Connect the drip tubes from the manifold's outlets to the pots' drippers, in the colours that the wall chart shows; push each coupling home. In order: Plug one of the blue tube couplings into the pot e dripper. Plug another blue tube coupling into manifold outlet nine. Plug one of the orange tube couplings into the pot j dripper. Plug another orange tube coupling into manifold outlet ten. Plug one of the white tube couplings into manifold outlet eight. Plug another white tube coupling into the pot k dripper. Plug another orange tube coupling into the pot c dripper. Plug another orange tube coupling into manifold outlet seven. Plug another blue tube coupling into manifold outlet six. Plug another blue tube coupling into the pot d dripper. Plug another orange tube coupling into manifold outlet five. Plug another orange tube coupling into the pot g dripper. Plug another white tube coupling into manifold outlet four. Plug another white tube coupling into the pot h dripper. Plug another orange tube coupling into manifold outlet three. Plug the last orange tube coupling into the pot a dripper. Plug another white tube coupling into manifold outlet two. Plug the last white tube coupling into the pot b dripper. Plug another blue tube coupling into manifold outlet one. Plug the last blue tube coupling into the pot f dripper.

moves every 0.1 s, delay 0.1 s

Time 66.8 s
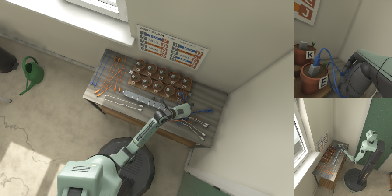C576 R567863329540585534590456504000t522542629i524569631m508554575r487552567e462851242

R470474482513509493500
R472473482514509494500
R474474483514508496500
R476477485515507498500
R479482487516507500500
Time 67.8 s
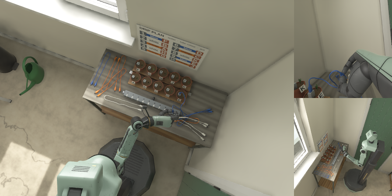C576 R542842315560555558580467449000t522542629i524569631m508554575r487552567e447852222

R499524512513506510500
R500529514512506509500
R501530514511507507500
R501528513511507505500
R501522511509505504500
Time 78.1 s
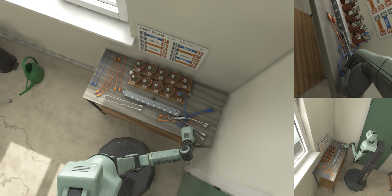C576 R574880282543590506486500599004t522539630i524571630m508554575r487552567e477849235

Rt500496499i499507500m500498509r500499506
Rt500500499i500502500m500499508r500499507
R500495500m499501506r500499506
R500490500i500498500m499501504r500498505
R500484500i500499500m500501503r500499503
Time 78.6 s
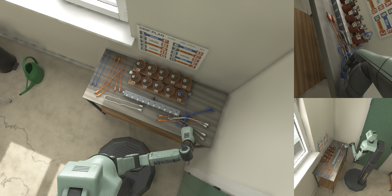C576 R574879282543590506486500599013t522533629i523580630m508552587r487550577e477849235

R499480500
R500481500m500500501
R500486500500499500500
R500492500
hold
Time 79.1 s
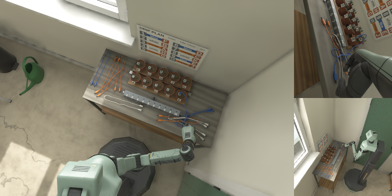C576 R574870282543590507486500599012t522534628i523579631m508552589r487549579e479849235

hold
hold
R501500500499504500500
R501500501499507499500
R499499503500510499500
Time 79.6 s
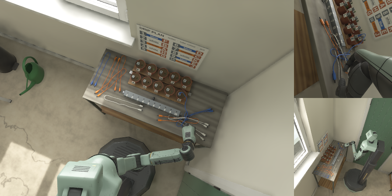C576 R574869281544590504489500599012t522534628i523579631m508552590r487549579e479849235

R499499503499514499500
R500499502499516499500
R500500502500516499500
R500500501500517499500
R499500501499517498500
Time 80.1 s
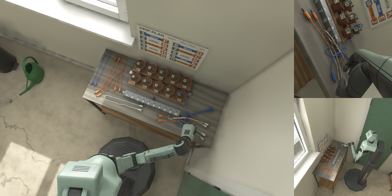C576 R574869282544589491517501598012t522534628i523579631m508552590r487549579e473850236

R499500501499517498500
R499500501500516498500
R500500501500514498500
R500500500500513498500
R499500500500510498500
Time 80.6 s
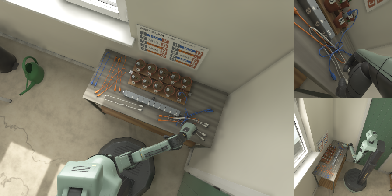C576 R574869282541588476549501587012t522534628i523579631m508552590r487549579e467851237

R499500500500506498500
R500500500500503499500
R500500500
hold
hold
R500506500500499500500
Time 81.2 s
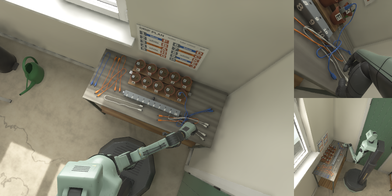C576 R574869282541587474554500584012t522534628i523579631m508552590r487549579e466851237

R500513500
R500517500500499501500
R500519500500498501500
R500518500
R499516500
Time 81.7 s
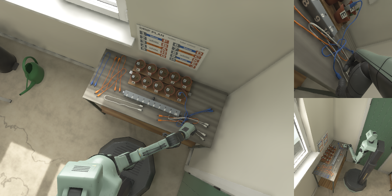C576 R574876282541588475552501585012t522534628i523579631m508552590r487549579e464852236

R499511500
R500507500
R500505499
R499505499
Rt500503500i500498501
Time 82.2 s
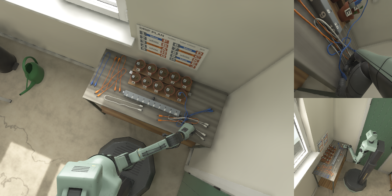C576 R574880282541588475552500586012t522534628i523578629m508552589r487549579e462852235

Rt500504500i500496501
hold
Rt500503500
Ri500496501
hold
Rt500502501i500496501
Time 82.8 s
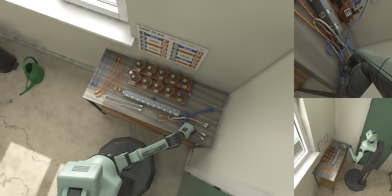C576 R574880282542588476552499586007t522539628i524576630m508552589r487549579e462852235

Rt500502500i501496500
Rt500502500i501495500
Rt500502500
Rt500503500i500496501
Ri500496501
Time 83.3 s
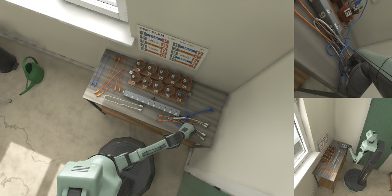C576 R574880282542588476552499586002t522541628i524572629m508552589r487549579e462852235

Rt500503500
Rt501502499i501498500m500500499
Rt501506497i501494498m500500496r500500497
Rt502509495i502491496r500500496
R499502499m500500496
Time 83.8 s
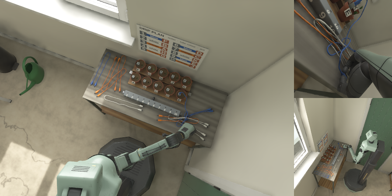C576 R574880282541588476552499586000t522543628i524571629m508552587r487549578e462852235

R499497498t501508496m500500496r500500497
R500488499m500500496r500500497
R500478500t501507497i501492497m500500496r500500497
R500476500t501504498i500495498m500500496r500501497
R500480500i500496498m500500496r500501497
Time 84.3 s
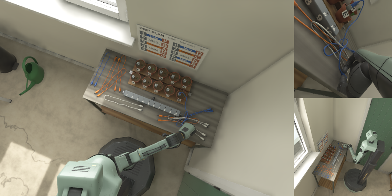C576 R574875282541588475552500586000t522543628i525570630m508552581r487549573e464852236

R500487500m500500497r500501497
Rm500501497r500501497
R500499500t500504498
Rr500501498
hold
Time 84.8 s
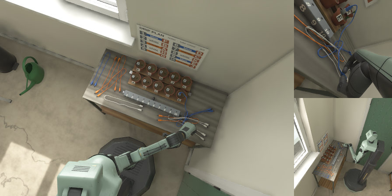C576 R574869282541588475552500586000t522543629i524570630m508553576r487550569e466851237

R500498502502501500500
R498493504504503500500
R495489507506506500500
R494485510509508500500
R493483513512509500500
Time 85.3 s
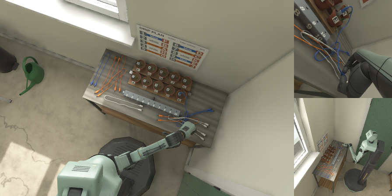C576 R572866284539589479557494582000t522543629i524570630m508554576r487551567e465852237

R492483514513510500500t501505498i501495498r499501500
R491483514513511501500t501506497
R491484515514511501500t501507497i501494497
R492486515514510501500t501508496i501493496
R491488514514510501500t501509496i501492496
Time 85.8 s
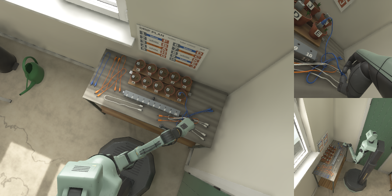C576 R567857293536593495572476565000t522543629i524570630m508554576r486552567e462852237

R491489513514511501500i502491496
R491490514514511501500
R491491514514510501500t502510495
R491493513514510501500
R491493512514510501500
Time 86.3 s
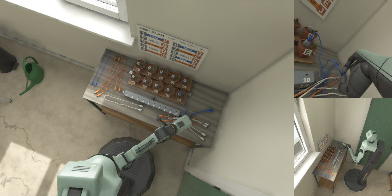C576 R562851301534593513584463540000t521543629i525570631m508554576r486552567e458852235

R491494512514510501500
R491496512515510502500
R491497511515509502500
R491498511515509502500
R490499511515509502500
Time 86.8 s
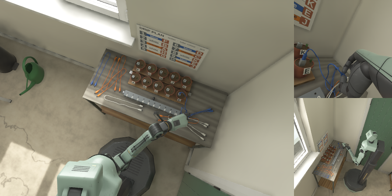C576 R558848308536589530590459515000t521543628i525570631m508554576r486552567e454853233

R490500510515509502500
R491501510515509502500
R491503509515509502500
R491503509515508502500
R491504509515508502500
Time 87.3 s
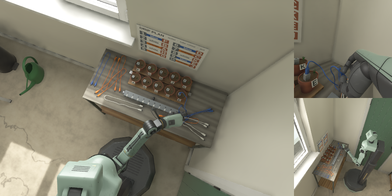C576 R553848314539579547592462487000t521543628i525570631m508554576r486552567e450853229

R491506508515508502500
R491507508516508502500
R491508508516508503500t503508497i501492496m500501500
R491510508516508503500t502507497i500493496
R491512507516507503500i501492496
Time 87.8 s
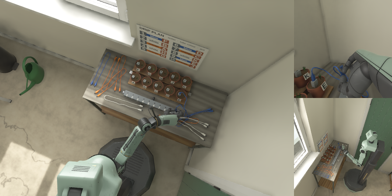C576 R548851320546562563589475461000t522543629i525570631m508554576r486552567e448852225

R492514507515507503500t502509495i501491495
R492515507515507503500t502506497i501494497
R492516507514507502500t502504498i501496498
R493515505513506502500t501504498
R495513504510505502500
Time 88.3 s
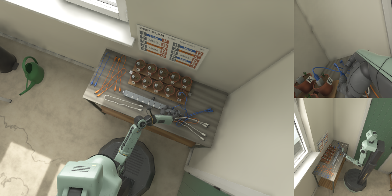C576 R544858324552547572583491446000t523543629i524570631m508554576r486552567e448852223

R496510503507503502500
R497506502505502501500
hold
hold
hold
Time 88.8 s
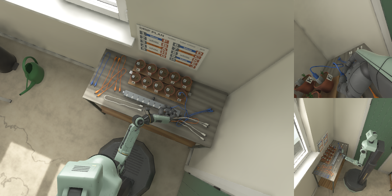C576 R542862325555539574580500440000t523543629i525570631m508554576r486552567e448852223

hold
R501503500
R501507500
R501509500501500500500
R500510499
R500509499
